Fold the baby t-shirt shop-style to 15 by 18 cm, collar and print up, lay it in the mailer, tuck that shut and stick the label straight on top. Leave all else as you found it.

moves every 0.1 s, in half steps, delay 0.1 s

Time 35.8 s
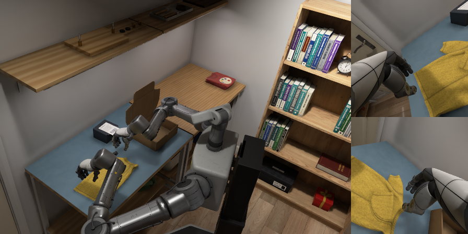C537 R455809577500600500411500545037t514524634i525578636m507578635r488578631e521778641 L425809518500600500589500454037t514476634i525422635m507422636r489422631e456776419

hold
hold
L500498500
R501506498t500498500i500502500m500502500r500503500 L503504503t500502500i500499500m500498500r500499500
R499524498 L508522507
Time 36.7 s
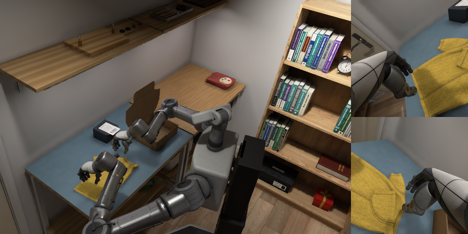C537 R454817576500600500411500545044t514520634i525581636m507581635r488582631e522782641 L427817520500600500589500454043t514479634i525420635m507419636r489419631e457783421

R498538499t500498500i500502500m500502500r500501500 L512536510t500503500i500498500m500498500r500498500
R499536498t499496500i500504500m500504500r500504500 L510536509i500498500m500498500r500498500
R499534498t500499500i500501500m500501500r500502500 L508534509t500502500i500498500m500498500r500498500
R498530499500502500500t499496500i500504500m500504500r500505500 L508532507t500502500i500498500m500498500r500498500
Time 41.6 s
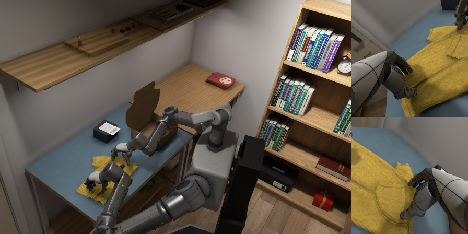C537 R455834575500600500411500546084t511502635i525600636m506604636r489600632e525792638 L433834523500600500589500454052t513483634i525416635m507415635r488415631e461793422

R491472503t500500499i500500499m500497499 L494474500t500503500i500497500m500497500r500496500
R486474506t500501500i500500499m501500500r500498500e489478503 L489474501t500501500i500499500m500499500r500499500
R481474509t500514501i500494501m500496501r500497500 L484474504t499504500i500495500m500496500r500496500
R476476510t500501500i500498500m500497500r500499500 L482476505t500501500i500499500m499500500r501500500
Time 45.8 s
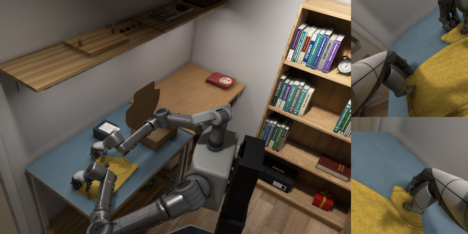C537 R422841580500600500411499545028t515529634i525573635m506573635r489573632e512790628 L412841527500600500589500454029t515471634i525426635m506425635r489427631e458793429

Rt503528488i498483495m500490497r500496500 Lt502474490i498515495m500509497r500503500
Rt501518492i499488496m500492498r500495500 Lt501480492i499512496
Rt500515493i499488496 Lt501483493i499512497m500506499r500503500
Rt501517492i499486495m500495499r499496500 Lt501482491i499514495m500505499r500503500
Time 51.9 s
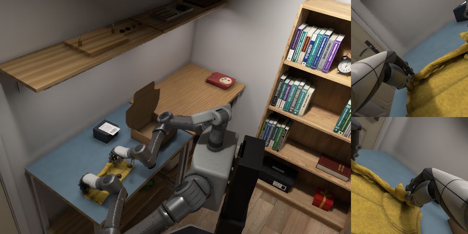C537 R447832568467593516417464543000t519550632i527561636m506559635r488554632e519798630 L419836523468593516583536457000t519447631i527437637m506442635r489447632e470804416

R512516493503500505500t503528484 L507504498503500505500t503474485
R510518495503500505500t503528484 L507506498502500507500t503474485
R509516498503500505500t503528484 L507506498503500505500t503474485
Rt503528484 Lt503474485
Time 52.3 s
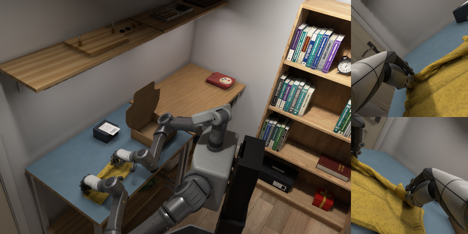C537 R449836566464592518419460542000t519550632i527561636m506559635r488554632e521801629 L420837522464592518581540458000t519447631i527437637m506442635r489447632e473807415

Rt503528484 Lt503474485
R502498499t503528484 Lt503474485
Rt503528484 Lt503474485
Rt503528484 Lt503474485
Rt503528484 Lt503474485
Rt502522489i495481492m500492496r500502500 Lt503474485
Rt499505497i496492496m500499498r500507500 Lt503474485
Rt498489502i497502499m500505500r500507499 Lt503474485
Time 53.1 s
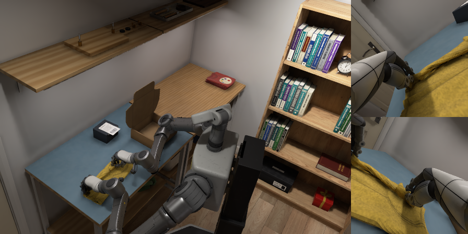C537 R449836566464591518419459542000t519550632i527561636m506559635r488554632e521802628 L420837522464591518581541458000t519447631i527437637m506442635r489447632e473807415

Rt497486503i498504499m500506500r500508499 Lt503474485
Rt497485503i499503500m500506501r500507500 Lt503474485
Rt499492501m500503500 Lt503474485
Rt500498500 Lt503474485
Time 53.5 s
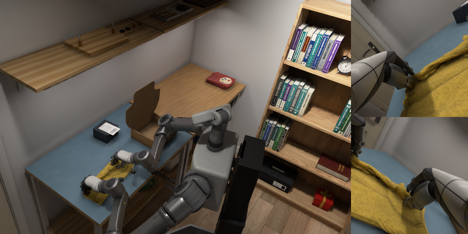C537 R449836566463591518419459542014t516535634i525565635m506566635r488564631e521802628 L420837522464591518581541458000t519447631i527437637m506442635r489447632e473807415

Rr500501500 Lt503474485
R500498500496500493500t500499500i500502500m500501500r500502500 Lt503474485
R500498500491500483500t500499500 Lt503474485
R503496497490500478500t500497500i500504500m500503500r500504500e494486505 Lt503474485
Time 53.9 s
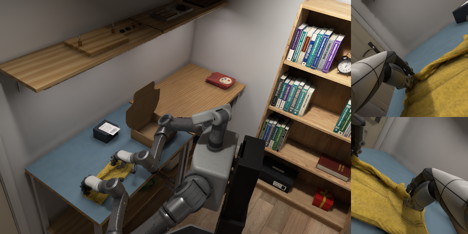C537 R449836566467593517417463543016t516534634i524566636m506566635r488567631e521801629 L420837522464591518581541458000t519447631i527437637m506442635r489447632e473807415

R507496496490500478500t500499500i500501500m500501500r500501500 Lt503474485
R507496496488500478500t499497500i500504500m500504500r500504500 Lt503474485
R508498494488500478500 Lt503474485
R508498494489500480500t500497500 Lt503474485
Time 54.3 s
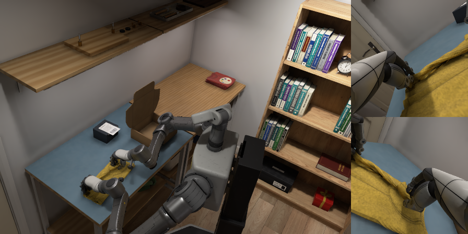C537 R451836565483598508413481545022t515532634i524570636m506570635r488570631e520799629 L420837522464591518581541458000t519447631i527437637m506442635r489447632e473807415

R509498492492500483500 Lt503474485
R511498493494500486500e492492500 Lt503474485
R513498491493500488500 Lt503474485
R513500491493500488500 Lt503474485
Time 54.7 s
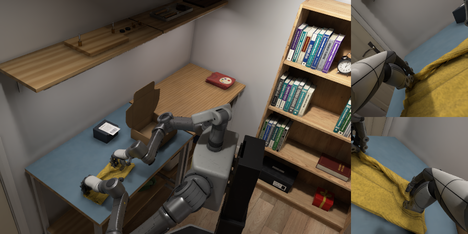C537 R453837563495600503411495546026t515529634i524572636m506571635r488572631e519798629 L420837522464591518581541458000t519447631i527437637m506442635r489447632e473807415

R513500491491500487500 Lt503474485
R515498492495500490500 Lt503474485
R517498491497500495500 Lt503474485
R520500489499500498500 Lt503474485
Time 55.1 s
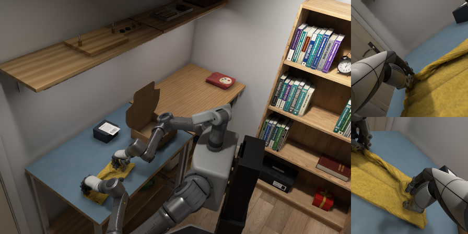C537 R456837561503600498411504546026t515529634i524572636m506571635r488572631e519799628 L420837522464591518581541458000t519447631i527437637m506442635r489447632e473807415

R520500489499500498500 Lt503474485
R519500491 Lt503474485
R519500491499500498500 Lt503474485
R519500493 Lt503474485
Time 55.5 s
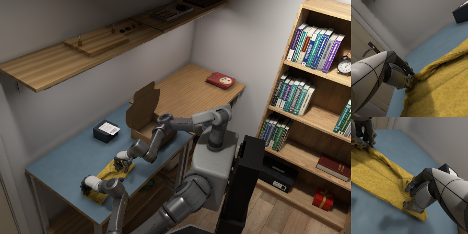C537 R459837559505600497411505546026t515529634i524572636m506571635r488572631e519800628 L420837522464591518581541458000t519447631i527437637m506442635r489447632e473807415

R514498494499500498500m500501500r500501500 Lt503474485
R511494497t500499500i500501500 Lt503474485
R511488499 Lt503474485
R510480503m500501500r500501500e495486503 Lt503474485
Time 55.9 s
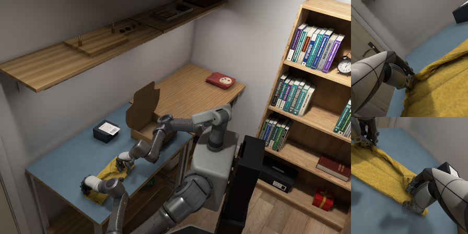C537 R463836558506600496411507546027t515529634i524572636m506572635r488573631e519801628 L420837522464591518581541458000t519447631i527437637m506442635r489447632e473807415

R509470505e488468511 Lt503474485
R508462507t500499500i500501500m500502500r500502500e483450516 Lt503474485
R508456507m500501500r500501500e481438522 Lt503474485
R507450511t500498500i500502500m500502500r500502500e482430524 Lt503474485
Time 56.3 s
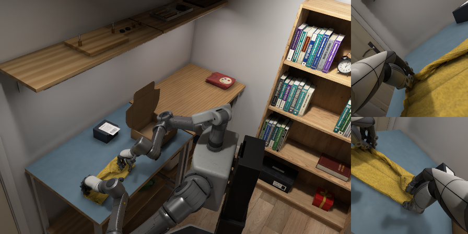C537 R464830559506600497411507546029t515528634i524573636m506573635r488574631e516792631 L420837522464591518581541458000t519447631i527437637m506442635r489447632e473807415

R509448513e487430523 Lt503474485
R508462509e492450514 Lt503474485
Re496476505 Lt503474485
Lt503474485
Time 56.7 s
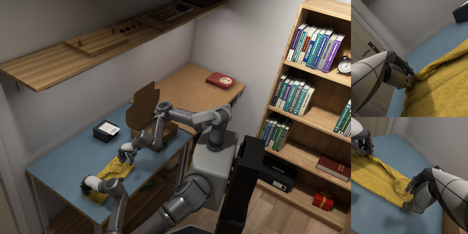C537 R465822561506600497411507546032t515527634i524575636m506575635r488576631e515782634 L420837522464591518581541458000t519447631i527437637m506442635r489447632e473807415

R500498500 Lt503474485
Lt503474485
Lt501481490i495521491m500507496r500498500
Lt499498498i497510495m500500498r499493500
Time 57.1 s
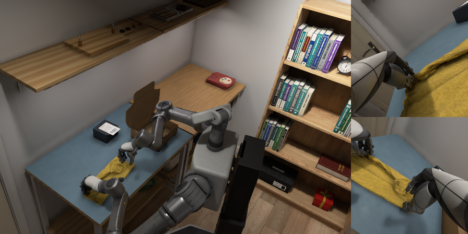C537 R465821561506600497411507546032t515527634i524575636m506575635r488576631e514781634 L420837522464591518581541458000t519447631i527437637m506442635r489447632e473807415

Lt497514503i498500498m500494500r500492500
Lt497518504i498499499m500493501r500492500
Lt496520504i499499499m500493501r500493500
Lt498509501
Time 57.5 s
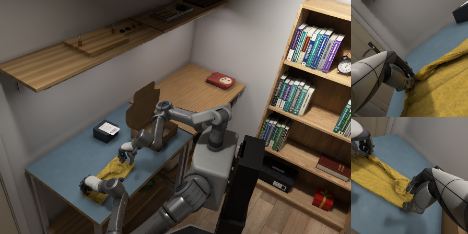C537 R465821561506600497411507546032t515527634i524575636m506575635r488576631e514781634 L420837522464591518581541458004t517457633i525437635m506437635r489439631e473807415

Lt500502500m500499500
Lt500499500i500498500m500499500r500498500
L502496501495500494500t500501500r500498500
L502496501492500485500t500501500i500498500m500499500
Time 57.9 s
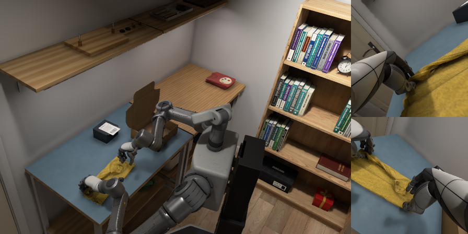C537 R465821561506600497411507546032t515527634i524575636m506575635r488576631e514781634 L420837522464591518581541458015t516465634i525434635m506434635r489434631e473807415

L502494499490500478500t500503500i500497500m500497500r500497500
L507494498488500478500t500501500i500498500m500498500r500498500
L509494498488500478500t499504500i500496500m500496500r500496500
L507494496488500478500t500501500i500499500m500499500r500499500
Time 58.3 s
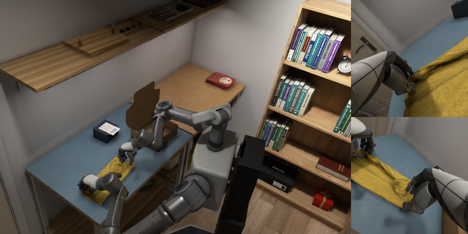C537 R465822561506600497411507546032t515527634i524575636m506575635r488576631e514781634 L421837522477597512586526455020t516467634i525431635m506431635r489431631e468801417

L507494496489500480500t500503500i500497500m500497500r500497500e473464513
L507492496491500483500t500501500i500499500m500499500r500499500
L507492498491500483500t500502500i500498500m500498500r500498500
L507490498491500483500
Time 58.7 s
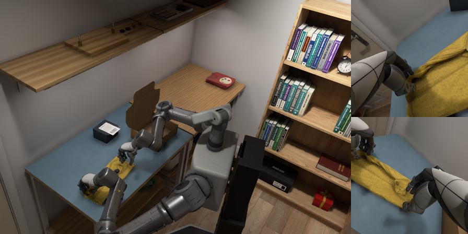C537 R465822561506600497411507546032t515527634i524575636m506575635r488576631e514781634 L423837521491600504588510454025t515470634i525429635m506428635r489428631e463795419

L504488499t500502500i500499500m500499500r500498500
L502482499i500499500m500499500r500499500
L502476499i500499500m500499500r500499500
L502468501500500500500t500501500i500499500m500499500r500499500
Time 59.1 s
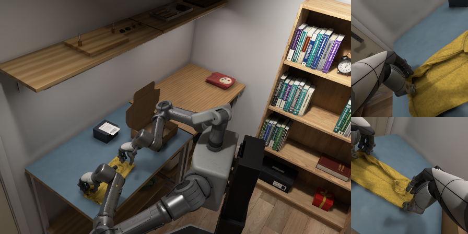C537 R465821561506600497411507546032t515527634i524575636m506575635r488576631e514781634 L424834520499600500589501454028t515472634i525427635m506427635r489426631e461790420

L502460501t500501500i500499500m500499500
L500454500t500501500i500499500m500499500r500499500
L499448502t500501500i500499500m500499500
L499444502
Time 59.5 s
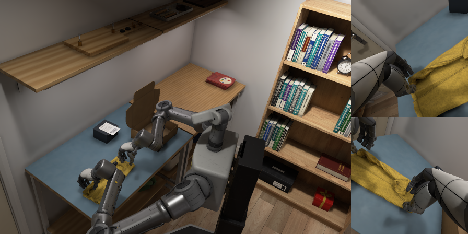C537 R465821561506600497411507546032t515527634i524575636m506575635r488576631e514781634 L424827520499600500589501454030t515472634i525426635m506426635r488425631e459787420

L502460501t500501500
hold
L502496501
hold
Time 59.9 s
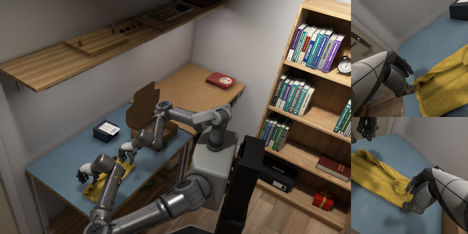C537 R465821561506600497411507546032t515527634i524575636m506575635r488576631e514781634 L424819521499600500589501454032t515473634i525425635m506425635r488425631e457783421

hold
hold
R496494499501494502500 L489482486500510500500t500501500i500498500m500498500r500498500
R486488498503486505500 L477466472500518500500t500502500
R483486495503482505500 L471460464500522500500t500503500i500497500m500497500r500497500
